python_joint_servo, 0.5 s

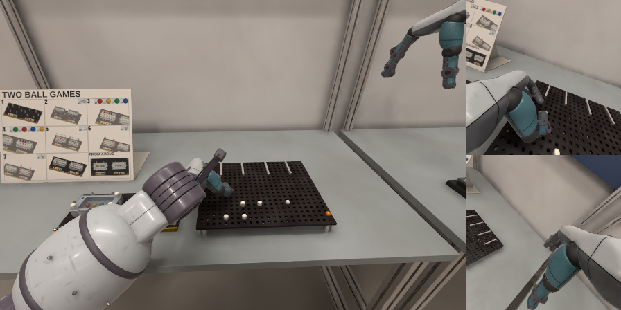R joints 55 89 18 94 89 -90 4, 603 -676 1138, 0 0 -100, 100 0 0, 119, tips 21 -14 152, 30 130 154, 6 130 155. L joints 88 19 -61 116 20 -77 103, 721 -201 855, 16 -69 -71, -98 -21 -1, 9, tips 24 -37 133, 26 -79 135, 8 -54 93. Torso joints 275. Base. Head -23 31. Camera 262 -35 1247, 79 -34 -52, -39 -92 0
right.servo_j([0.962, 1.549, 0.316, 1.644, 1.547, -1.569, 0.065])
right.gripper.move(0.119)
right.move_thumb(0.021, -0.014, 0.152)
right.move_index(0.030, 0.130, 0.154)
right.move_middle(0.006, 0.130, 0.155)
left.servo_j([1.543, 0.324, -1.056, 2.025, 0.356, -1.341, 1.798])
left.gripper.move(0.009)
left.move_thumb(0.024, -0.037, 0.133)
left.move_index(0.026, -0.079, 0.135)
left.move_middle(0.008, -0.054, 0.093)
torso.move(0.275)
base.move(0.000, 0.000, 0.000)
head.move(-0.405, 0.543)

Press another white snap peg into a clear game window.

left.servo_j([1.514, 0.327, -1.063, 2.016, 0.329, -1.317, 1.799])
left.gripper.move(0.008)
left.move_thumb(0.024, -0.038, 0.133)
